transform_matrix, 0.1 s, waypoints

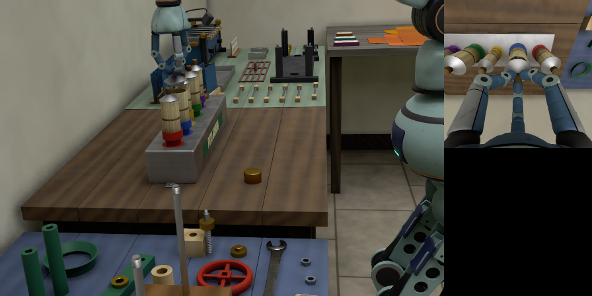R 605 109 1048, 0 0 -100, 50 87 0, 8, tips 0 -12 145, 11 6 146, -11 6 146. Base. Camera 252 1434 1352, 17 -92 -35, -98 -16 -6
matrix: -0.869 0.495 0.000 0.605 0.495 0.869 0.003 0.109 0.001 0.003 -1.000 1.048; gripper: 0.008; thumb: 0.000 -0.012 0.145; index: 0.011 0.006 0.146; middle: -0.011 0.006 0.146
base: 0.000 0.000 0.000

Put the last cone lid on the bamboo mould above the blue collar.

matrix: -0.869 0.495 0.000 0.605 0.495 0.869 -0.003 0.109 -0.002 -0.003 -1.000 1.040; gripper: 0.000; thumb: 0.000 -0.001 0.139; index: -0.006 -0.004 0.135; middle: 0.006 -0.004 0.135
